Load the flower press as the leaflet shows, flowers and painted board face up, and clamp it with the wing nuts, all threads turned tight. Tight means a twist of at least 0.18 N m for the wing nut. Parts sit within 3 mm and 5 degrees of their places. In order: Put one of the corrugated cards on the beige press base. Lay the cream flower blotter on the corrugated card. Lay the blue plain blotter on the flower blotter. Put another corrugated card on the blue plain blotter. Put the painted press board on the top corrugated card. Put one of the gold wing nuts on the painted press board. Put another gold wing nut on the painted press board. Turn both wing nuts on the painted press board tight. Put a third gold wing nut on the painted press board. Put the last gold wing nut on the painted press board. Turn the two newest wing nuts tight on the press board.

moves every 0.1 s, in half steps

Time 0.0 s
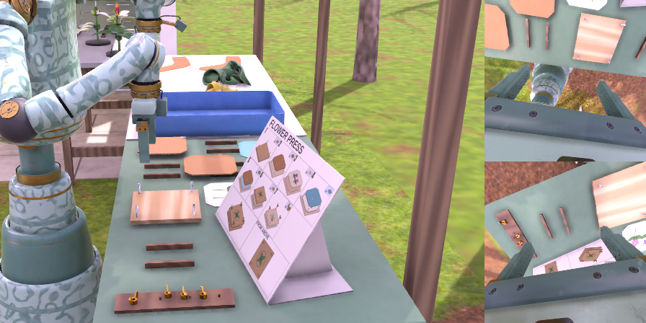C521 R448620577499600500497500600110e386594555 L438599659501600500502500400110e438548733

hold
R501500502
R504498507500496496500
R509496516501490490500
R517494525503484485500 L498498501
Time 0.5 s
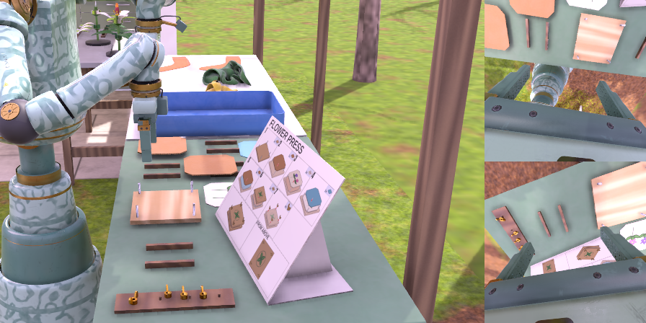C521 R449619579503600501494500600110e386596556 L439599659501600500502500400110e438548733

R524492533503480477500
R528488539502476471500e498544548
R530482543500474465500e496552558
R537474532489464458500e496550560
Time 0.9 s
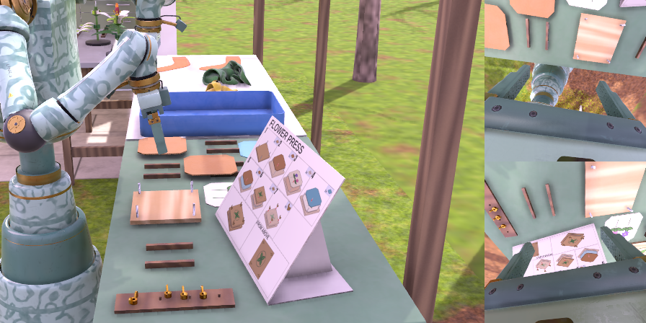C521 R455617587523597504477501597110e386604566 L438599659501600500502500400110e438548733

R547476498463448459500e494530538
R556482461434436469500e496500500
R562484443413426477500e496480472
R565476444402420483500e495472459
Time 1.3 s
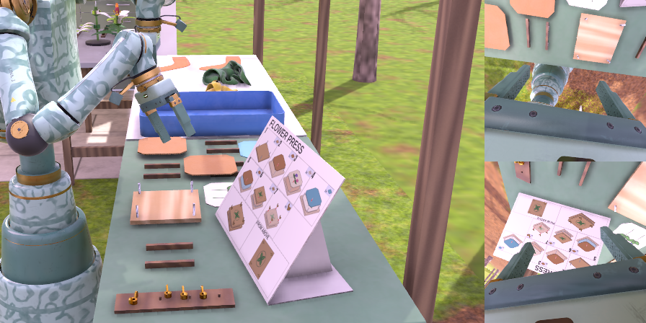C521 R467613582548586482442547566110e385606568 L438599659501600500502500400110e438548733

R567468456396414489500e495468456
R568464474391412492500e495464456
R565464492390412494500e492462458
R557468511390414497500e490462459
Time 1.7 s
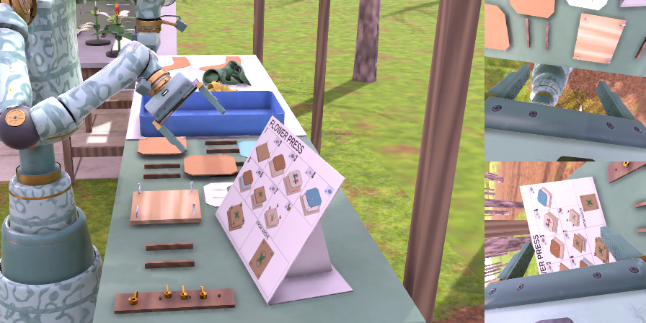C521 R481606576573558464432567472110e385599559 L438599660501600500502500400110e438548733

R548476527389414500500e489460460
R536490539390416502500e488456459
R524508542391418503500e487450457
R509528539397424506500e485448458
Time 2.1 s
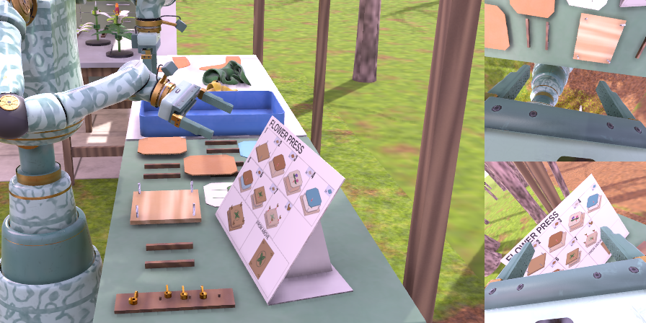C521 R490603583592534479474511404110e383590550 L438599660501600500502500400110e438548733

R494542534405428507500e484444461
R481552527413432506500
R470556520423438507500
R465558511433446509500
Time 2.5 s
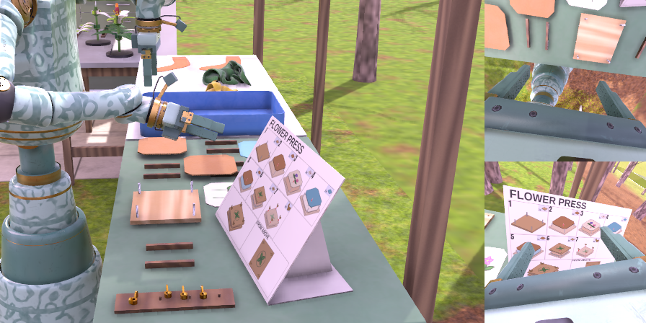C521 R487614590594532505522449417110e379579543 L438599659501600500502500400110e438548733

R464554505444452507500
R464546502455460506500
R468538500466468506500
R476526498477478504500
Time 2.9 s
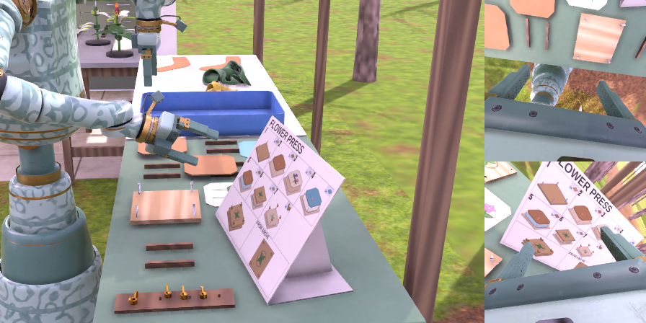C521 R479623591589541521545426450110e377572540 L438599659501600500502500400110e438548733

R485516497488486503500
hold
R497502499
hold
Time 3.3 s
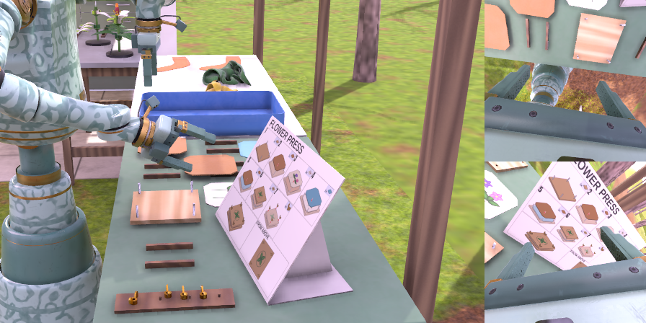C521 R477626590587543524549424457110e377571539 L438599659501600500502500400110e438548733

hold
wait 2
R501496502497498499500
R510476513492490491500
R525440534480472474500
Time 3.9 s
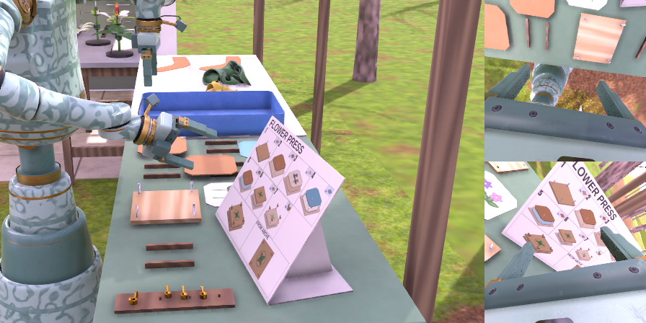C521 R479622592588539527547420463110e377570539 L438599659501600500502500400110e438548733

R536400558462454455500
R535372577443438438500
R523358588424428424500
R507360588407426415500
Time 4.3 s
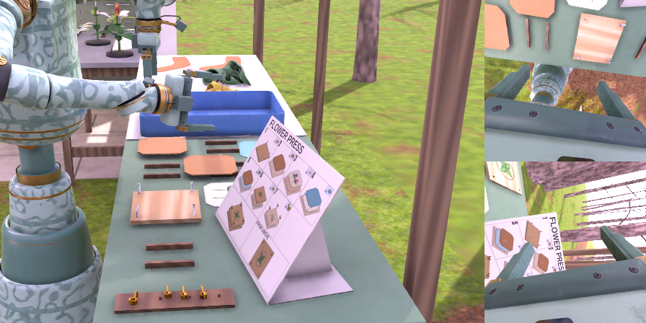C521 R485595609581517556506403522110e381569539 L438599659501600500502500400110e438548733

R496376576394430409500
R493402555388440410500e527482503
R496424530386450416500
R505444504394464425500
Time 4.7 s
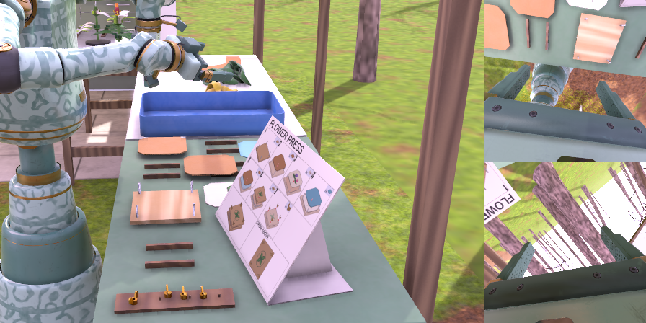C521 R485576618566525571437466570110e387564540 L438599659501600500502500400110e438548733

R512458489413476442500
R514468480434486458500
R510480485460494475500
R505490493482498489500
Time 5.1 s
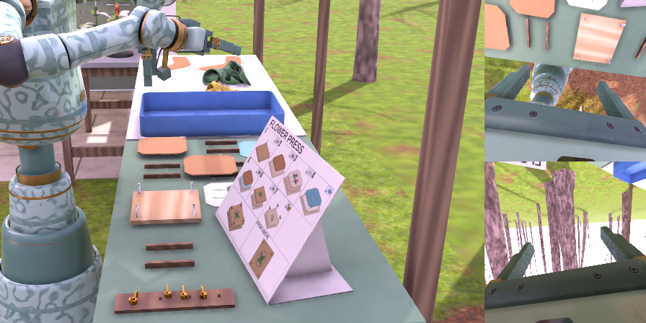C521 R487570615567536565427516567110e390561540 L438599659501600500502500400110e438548733

hold
hold
R497512515487502501460 L508502521500512500460
R497526532470506501460 L519502545500526500460
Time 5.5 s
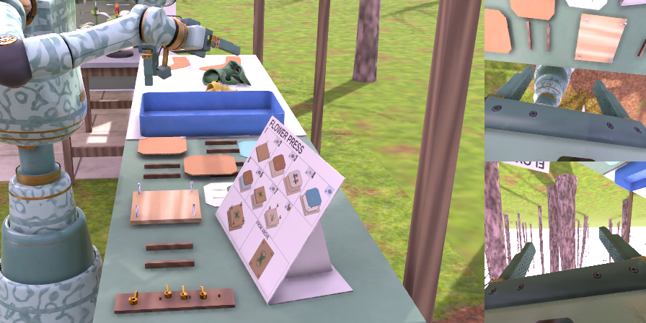C521 R487572617568541561428521566090e392561541 L440599662501600500495500400083e438549734

R498534548458506504460 L530504568500538500460
R496542558448506507460 L538504582500546500460e489532573
R493546564442504511460 L542506589500552500460e484536576
R491548568442498515478 L543506590500554500484e479534575
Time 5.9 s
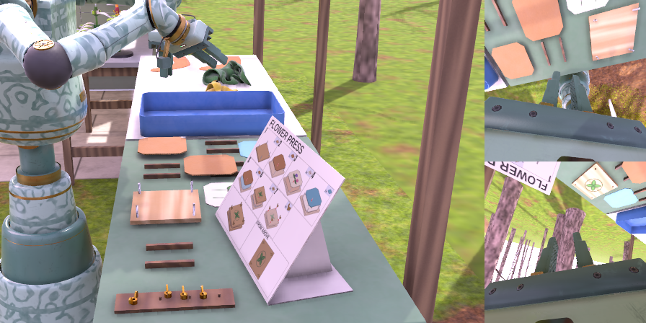C521 R486581629566564539428541556016e406564549 L448600680501600499461500408015e436555749

R490550575441492522500 L547508593500556500500e474534571
R488550579444488528500 L546508591501556502500e473534562
R485548582447482533500 L548510590503558501500e473534553
R482548584454476536500 L548510590502560499500e472534547
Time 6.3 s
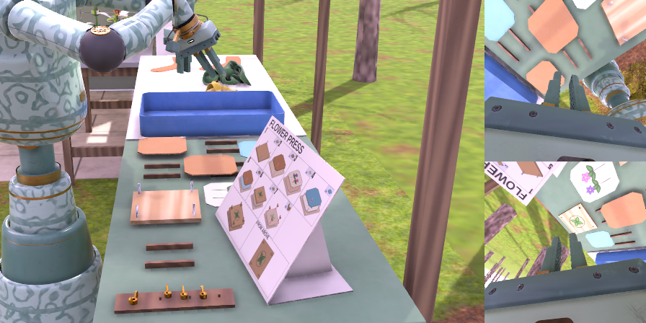C521 R484592647547587515414542529015e428561570 L459602699500600499426499433015e430563763

R481544587461472541500 L548510587501560497500
R481544590468470544500 L547510586502560499500
R484538588478468543500 L544510581500556500500
R485536582486468540500 L539510572500552500500
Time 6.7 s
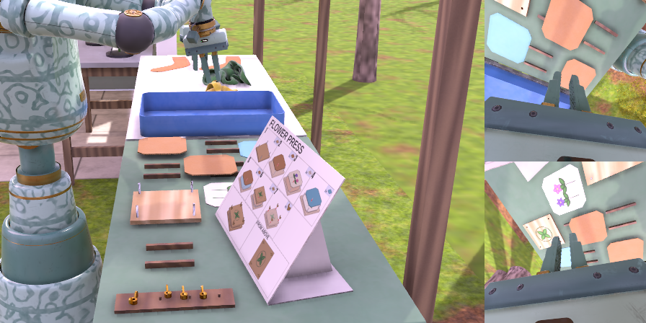C521 R480602666515599502401515501015e439556597 L469604718499600499404499470015e424569771

R488528567491474533500 L532508555502542499500
R491518549497482523500 L523506540502530499500
R494508526501490513500 L512502521501516497500
hold
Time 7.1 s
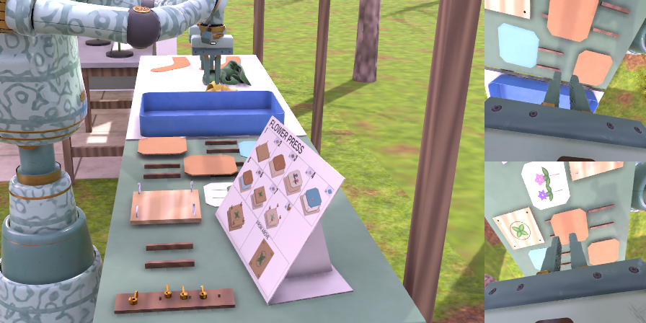C521 R479605675499600500401499489015e441556613 L473606725500600500401500489015e422572773

hold
hold
R500500500
hold
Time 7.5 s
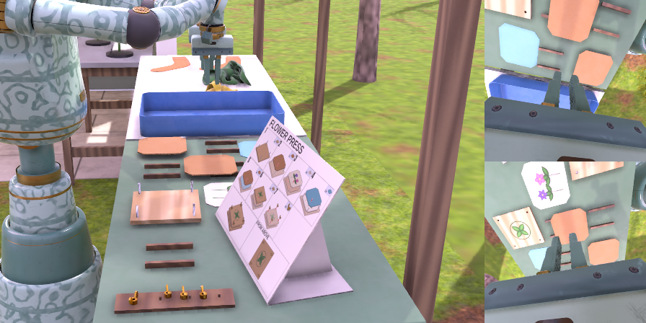C521 R479605675500600501401500489015e441556613 L473606725500600500401500489015e422572773

R498502501 L499502498
R497508499e502512499 L499508498e504492507
R499520498e503520498 L500520500e505492513
R502530499e505528497 L501530502e506504515
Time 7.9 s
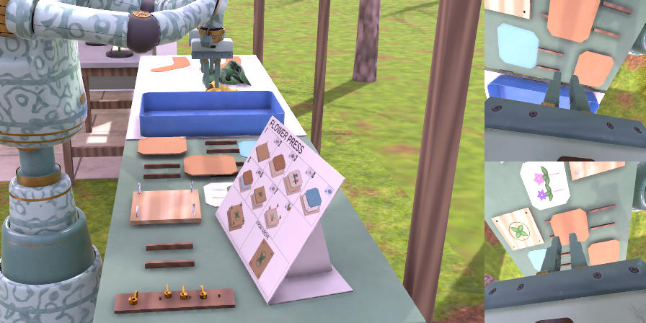C521 R479608675500600501401500489015e441559613 L473609725500600500401500489015e422571774

R500538500e507534496 L500538500e505514513
R500548500e507540496 L499546498498500501500e504522511
R500544500e507538496 L500544500e505524509
R499542498e509538495 L498542501e505528509
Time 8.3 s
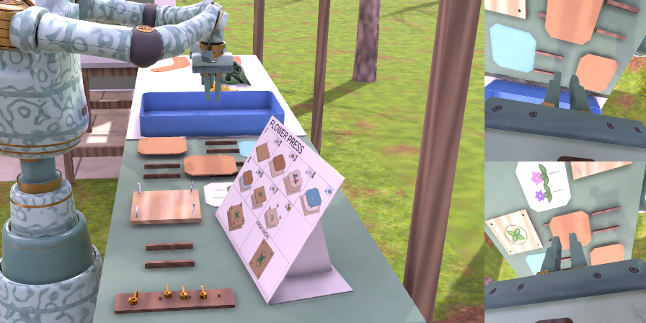C521 R479618675500600501401500489015e442567612 L473619725500600500401500489015e423576777

R500538500e509536495 L498538501e507528508
R498538501e510536497 L500538500e507528508
R498538501e510536497 L500538500501500502500e508530507
R500538500e510536494 L498538501e508532507
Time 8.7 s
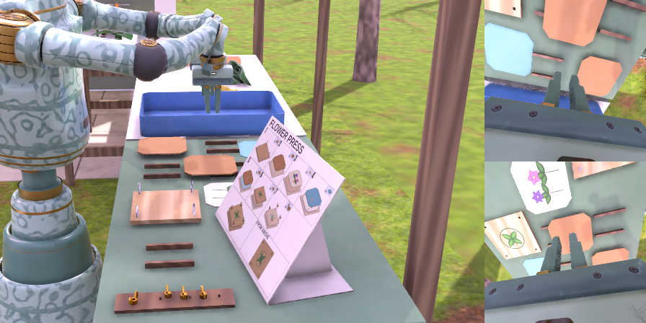C521 R479627675500600501401500489015e444575611 L474627725499600500401499489015e425582778

R499542498e510540494 L497542499e507534508
R499540498e510538494 L499540498e507532508
R500538500e511536496 L500538500e507532508
R498536501e511536496 L500534500e508532509
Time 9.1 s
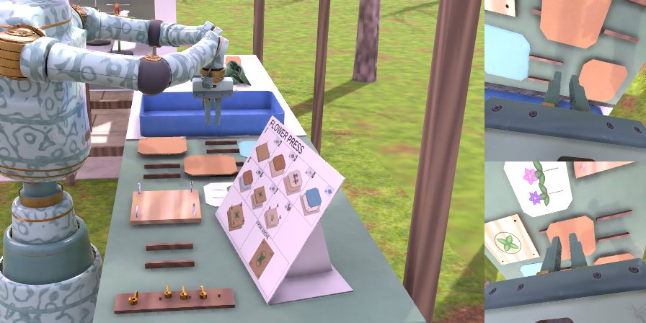C521 R479636675500600501401500489015e447583610 L474636725499600500401499489015e426589780

R497540499e513538495 L498538501e508534509
R497542499e513540495 L497542499e508536509
R500540500e513538495 L499542498e508536507
R500540500e514538496 L500540500e508534507
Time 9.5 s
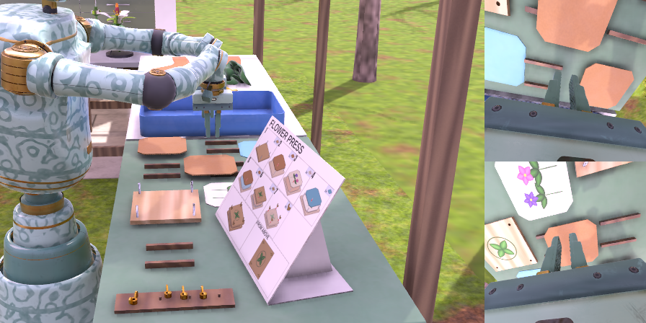C521 R479645675500600501401500489015e449591608 L474645725499600500401499489015e428597782

R500540500e513536495 L500538500e508532509
R498538501e513534495 L497538499e509532508
R497536499e515534494 L499536498e509532508
R499538498e515536494 L498538501e509534508
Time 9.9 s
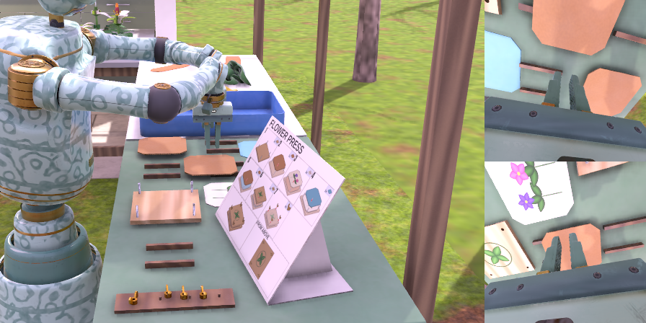C521 R479653675500600501401500489015e452599607 L473654725499600500401499489015e430604783

R500538500e516534495 L500538500e509532508
R498536501e516530495 L498538501e510532510
R497530499e518526494 L497530499e510528510
R497520499e515518494 L497520499499500498500e509518508
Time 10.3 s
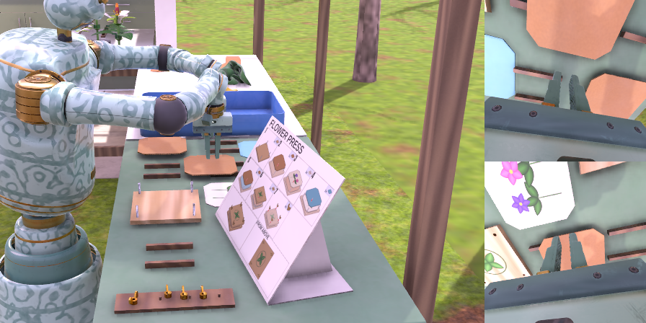C521 R479661675500600501401500489015e456606606 L473661725500600500401500489015e432611785

R499508498e508504498 L499508498e506506506
Re502496499 Le501498502
hold
R498502501
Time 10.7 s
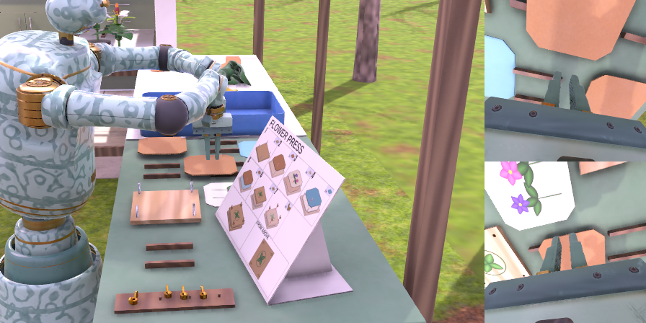C521 R479661674500600501401500489015e457606605 L473662725500600500401500489015e433611786

hold
hold
R497518499500500500518 L500514496500500500518
R497540499502500499500 L499530491497500499500
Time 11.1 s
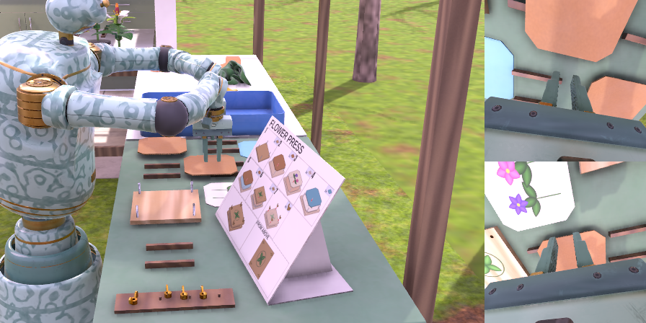C521 R479664675500600501401500489033e457607605 L473664724500600500401500489033e433612786

R497556499 L502546492
R497556499503500501500 L502552496
R497548499 L499546498
R498532501 L499530498
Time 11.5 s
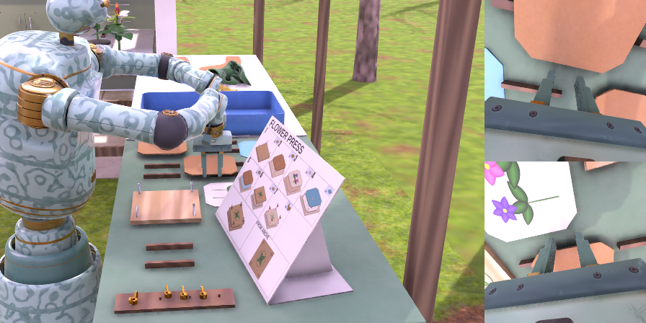C521 R479675674499600502401500489033e456615605 L474674723500600499401500488033e433618785

R498516508 L499516491
R497506515 L500508484
R498502517 L501502481
R498500517 L502500483
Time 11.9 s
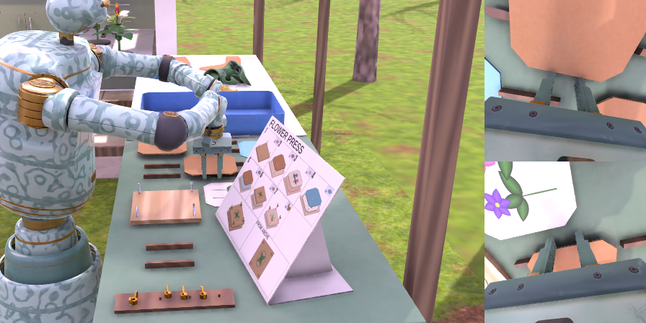C521 R478677677500600502401500489033e456617607 L474676721500600499401500489033e434619783

R498500513 L500498488
R495496512 L500494488
R495478512503500501500 L499478487
R493454511 L496456486
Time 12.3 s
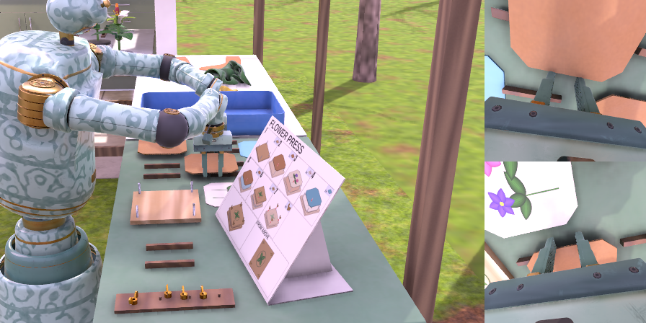C521 R479674677500600500401500489033e456615608 L475673721500600501401500489033e435618782

R490434503 L492434479
R485428490 L489428465
R475448457 L480450433
R464474426 L468474401
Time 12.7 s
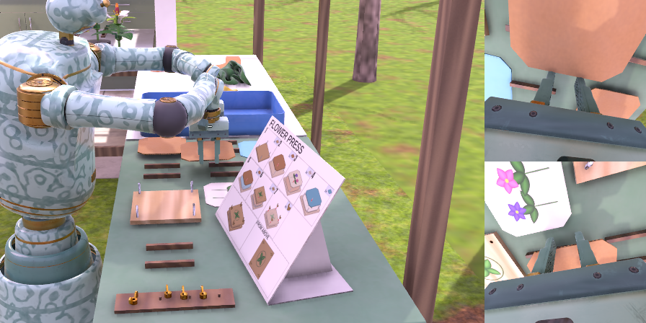C521 R476663669501600500401501489033e456607602 L471662713501600501401501489034e438610780

R457490407 L462488383
R456494408 L459494382
R454496409 L458496383
R455496406 L459494382
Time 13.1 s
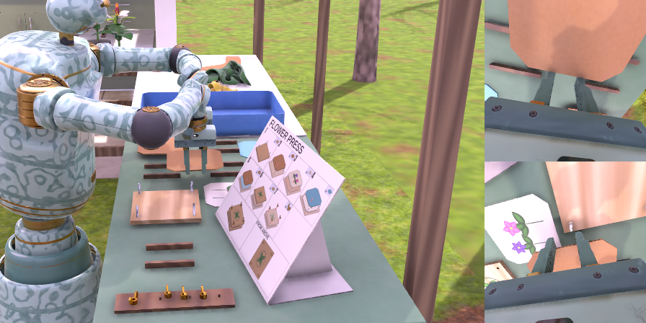C521 R468662646501600500401501489033e450605579 L463661690500600501401500489034e448607764

R456496405 L461494381e533502405
R455496406 L461496381e526504402
R455496406 L459496382e519500397
R455496406504498502500 L459494382e510496394
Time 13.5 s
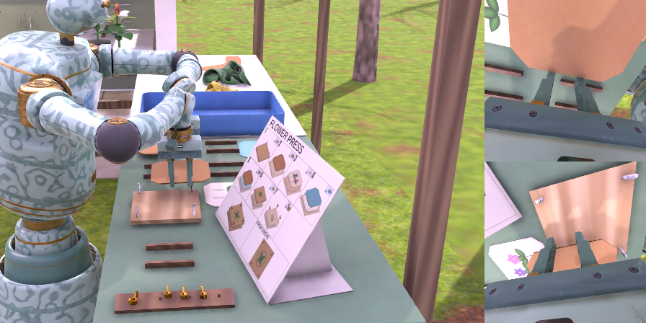C521 R460661624501600500401501489033e435605558 L455661667500600501401500489034e454606743

R456498412 L462494388e505498400
R461502421 L466498397e498502409
R470510448 L476506424e494510434
R479514475 L486512452e494516462
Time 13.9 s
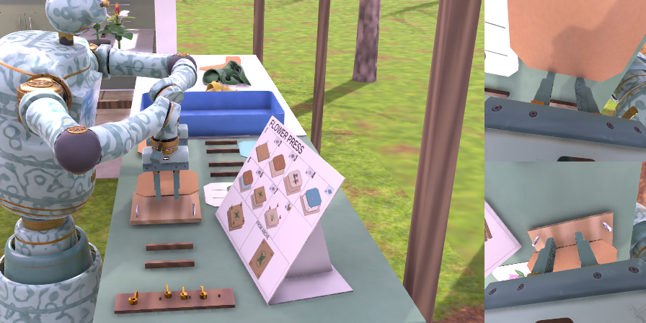C521 R453663607501600500401501488034e418606545 L448662651500600501401500489034e454605724

R486510496 L492510475
hold
hold
L501496490
R494500513 L501498490
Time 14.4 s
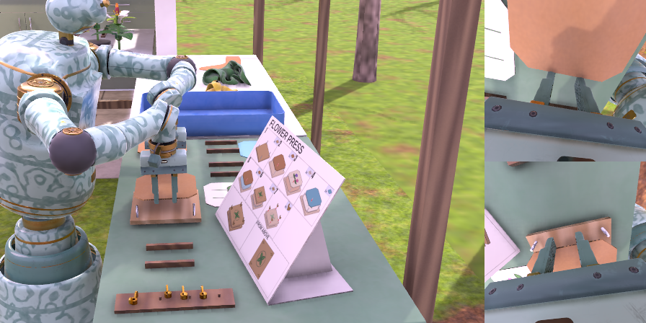C521 R453664606501600500401501489034e416606543 L448663649499600500401500489034e453607722

R493512511 L498508489497498499500
R493524511506498503500 L497518488
R493530511 L497526488
R494532513 L498530489
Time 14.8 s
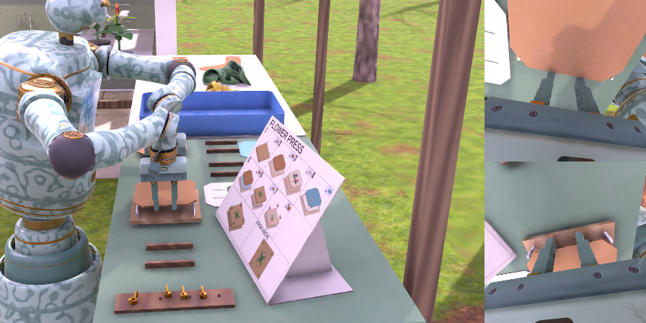C521 R453669605500600500401500488034e415608543 L448668649499600501401499489034e453609722

R494532513 L499532491
R494530513 L499528491
R494524513 L499522491
R494516513 L499516491496500498500
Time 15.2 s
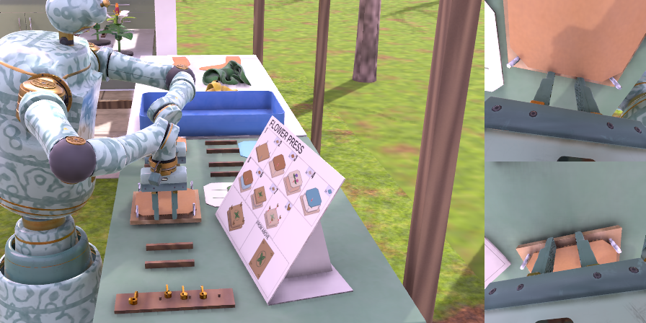C521 R452675605500600501401500488034e415611544 L447674649499600501401499489034e452614721

R495508512
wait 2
R499500505503500501500 L500500496497500499500
R499498498500500500500 L498498501500500500500
R500488493 L498488508
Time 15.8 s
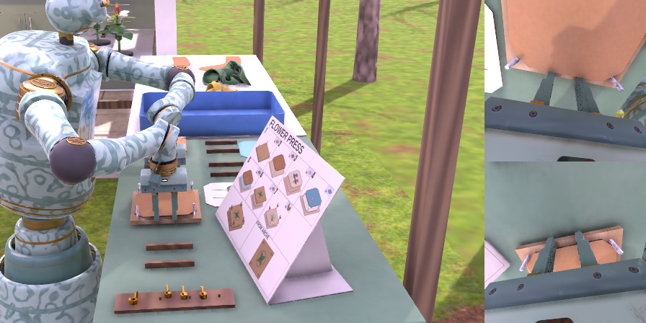C521 R453676605500600500401500488033e415611544 L447674649499600502401500489033e452614721

R503472489500500500482 L499472514500500500482
R511444498 L508444518
R524424514495500499500 L524426525e508456530
R559442542487500498500 L559444549498500501500
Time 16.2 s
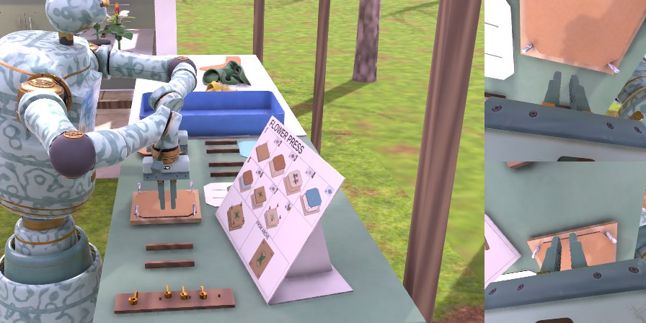C521 R455665605501600499401501488015e417607544 L450664653500600501401500489015e454607726

R593468569481500499500 L592474574497500499500
R608482583478500499500 L608490586497498499500
R608484583477500497500 L607492588497498499500
R595486572479500496500 L594492577
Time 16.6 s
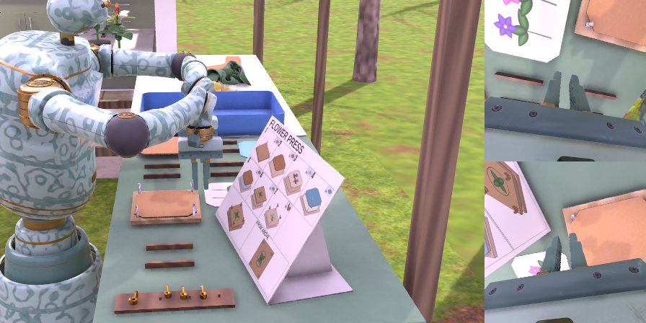C521 R477660621501599484401499488015e442603566 L471660670499600499401499488015e454607742

R583490563482500497500 L580496567499500498500
R558502545489500497500 L558506547
R534510527494500497500 L532514528
R514510508 L512510509
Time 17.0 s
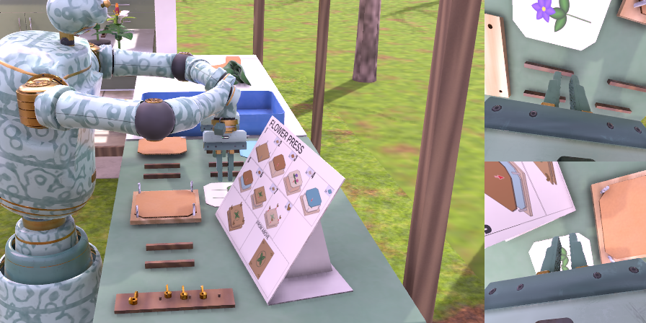C521 R490660631502597474401499489015e452602583 L484661681499600498401499489015e453610747

R503504501
hold
hold
hold
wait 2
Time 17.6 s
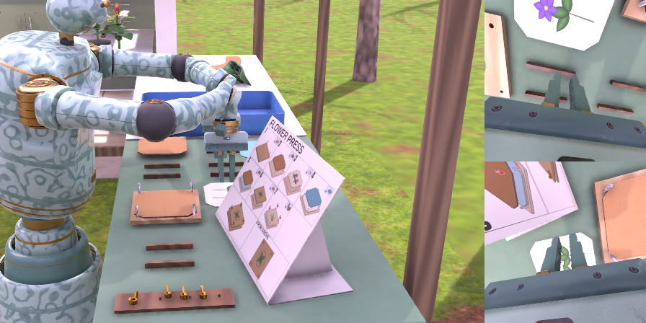C521 R491661631503597474401500488015e452602583 L485661681500600499401500488015e453610748

L497496499
hold
hold
hold
R499520498500500500518 L500520500500500500518
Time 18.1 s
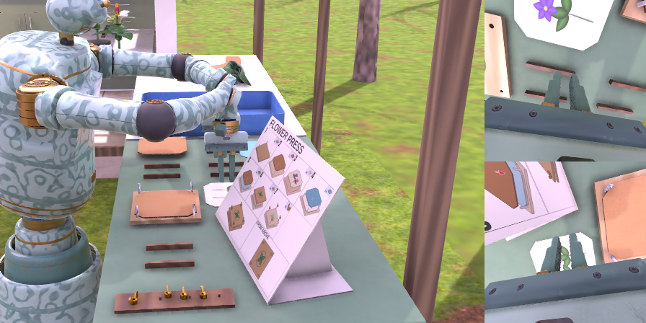C521 R491661631503597474401500488015e452602583 L484661681500600499401500488015e453610747

R499544494 L501542497e496538498
R499562491 L501558495
R501568490 L500564493499502498500
R500556493 L500554496
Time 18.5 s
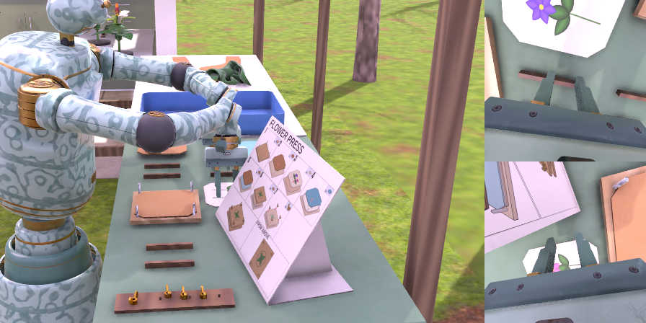C521 R491673629503597474401500489033e451610583 L485672680500600498401500489033e452618746

R500542496 L499540498
R498526501506500499500 L499524498
R498516508514500501500 L499514498
R496508514520500502500 L499506498
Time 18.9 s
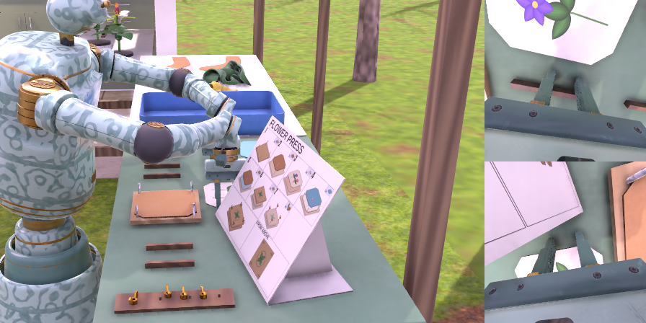C521 R491679629503598479401500489033e450615581 L485678680501600498401501489033e451622745

R496506521524500502500 L498506497
R497506527527500503500 L500506496
R497506527527500503500 L499506494
R497506527522500501500 L500506488
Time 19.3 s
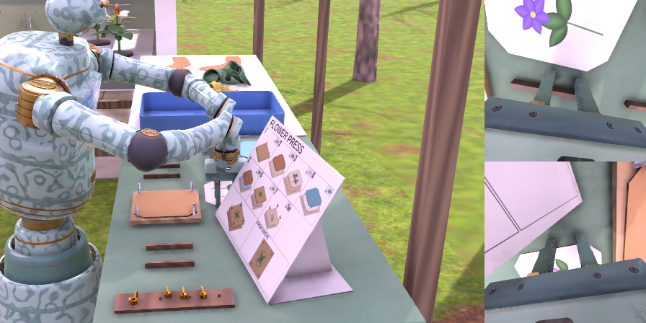C521 R490680634500600496401500488033e447619578 L485678679500600499401500489033e451622745

R495504524513500502500 L500506484
R498504513 L501506486
R498500513 L500502488
R496484514 L500486488
